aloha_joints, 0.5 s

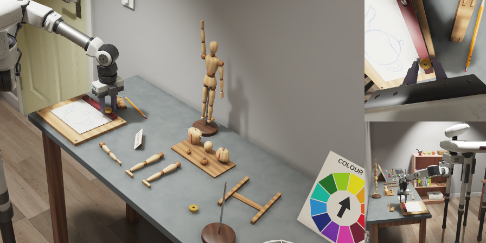R joints -55 105 108 122 87 68 -147, 649 -10 48, 0 1 -100, 99 -12 0, 36. Torso joints 666. Base. Camera -373 -1293 1056, 63 56 -54, 69 -72 6
[-0.965, 1.824, 1.880, 2.124, 1.514, 1.189, -2.561, 0.33, 0.666, 0.000, 0.000, 0.000]

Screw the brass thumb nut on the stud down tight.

[-0.963, 1.827, 1.882, 2.123, 1.509, 1.186, -2.707, 0.00, 0.666, 0.000, 0.000, 0.000]
